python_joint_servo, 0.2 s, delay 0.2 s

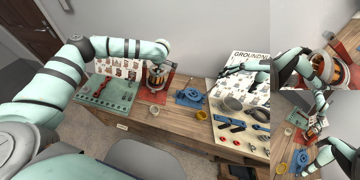R joints 56 81 -25 111 131 -87 9, 467 -254 293, -1 0 -100, 50 87 0, 81, tips 13 -10 103, 18 89 104, 3 90 105. L joints 97 39 -82 91 82 -86 105, 588 32 185, -1 0 -100, -100 0 1, 81, tips 13 18 99, 18 -96 99, 3 -96 101. Torso joints 219. Base. Head 18 46. Camera 150 24 571, 54 21 -81, 30 -95 -5
right.servo_j([0.978, 1.416, -0.435, 1.942, 2.294, -1.514, 0.157])
right.gripper.move(0.081)
right.move_thumb(0.013, -0.010, 0.103)
right.move_index(0.018, 0.089, 0.104)
right.move_middle(0.003, 0.090, 0.105)
left.servo_j([1.685, 0.683, -1.425, 1.593, 1.438, -1.501, 1.837])
left.gripper.move(0.081)
left.move_thumb(0.013, 0.018, 0.099)
left.move_index(0.018, -0.096, 0.099)
left.move_middle(0.003, -0.096, 0.101)
torso.move(0.219)
base.move(0.000, 0.000, 0.000)
head.move(0.313, 0.802)

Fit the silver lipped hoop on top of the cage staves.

right.servo_j([0.977, 1.416, -0.435, 1.942, 2.294, -1.513, 0.155])
left.servo_j([1.676, 0.683, -1.422, 1.577, 1.419, -1.483, 1.820])
left.move_thumb(0.013, -0.005, 0.105)
left.move_index(0.017, -0.080, 0.104)
left.move_middle(0.004, -0.082, 0.103)
head.move(0.311, 0.802)
